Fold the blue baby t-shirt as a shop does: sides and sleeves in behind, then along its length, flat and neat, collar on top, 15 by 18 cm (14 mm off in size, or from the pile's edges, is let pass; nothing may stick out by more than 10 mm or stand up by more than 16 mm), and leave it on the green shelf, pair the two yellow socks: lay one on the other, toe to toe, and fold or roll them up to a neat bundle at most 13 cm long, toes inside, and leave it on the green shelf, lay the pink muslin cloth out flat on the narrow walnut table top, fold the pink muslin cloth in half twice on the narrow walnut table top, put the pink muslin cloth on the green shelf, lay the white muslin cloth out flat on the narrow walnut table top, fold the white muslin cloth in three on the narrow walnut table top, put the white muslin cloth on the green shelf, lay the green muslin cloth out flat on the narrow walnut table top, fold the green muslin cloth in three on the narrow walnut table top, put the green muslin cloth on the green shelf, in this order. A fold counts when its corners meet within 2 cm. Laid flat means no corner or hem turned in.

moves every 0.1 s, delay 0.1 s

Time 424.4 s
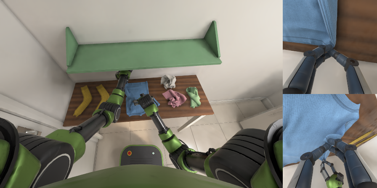C559 R492688347443578525429468438000t500494646i512504647m488503647e555655249 L466690399510597523401512493000t500504645i512498647m488498647e460634303

R507504501498498502500 L518500503500501496500
R507504501498498502500 L517501502500501496500
R506505501498498502500 L516503501
R506505501498499502500 L514504501500500498500
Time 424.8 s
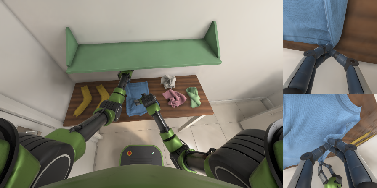C559 R494689347441578522430465437000t500494646i512504647m488503647e555655249 L471691400514596523401515494000t500504645i512498647m488498647e461632304

R505505500498499502500 L511505501499500498500
R504505500498499502500 L509505500
R503504500 L506505499
R502503500 L505504499
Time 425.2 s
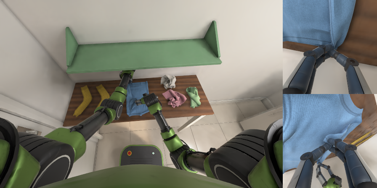C559 R495691347439577520432462437000t500494646i512504647m488503647e555655249 L474693401515596522402517494000t500504645i512498647m488498647e463631305

hold
hold
hold
hold
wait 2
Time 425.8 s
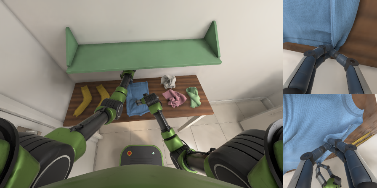C559 R496692347439577519432462437000t500494646i512504647m488503647e555655249 L475693401515596522402517494000t500504645i512498647m488498647e463631306

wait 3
R501500499499500501500 L501500499
L502500499499500500500
R502501499 L503501499
R502502500499499501500 L504502500498500500500
R502503500498499501500 L505502499
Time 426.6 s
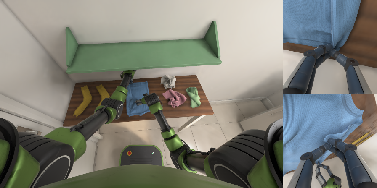C559 R496692347438576518433460438000t500494646i512504647m488503647e555655249 L476694401515597521402517493000t500504645i512498647m488498647e464630306

L505502500
R501502499498499500500 L505502499499501500500
R501501499
L502501499499500500500
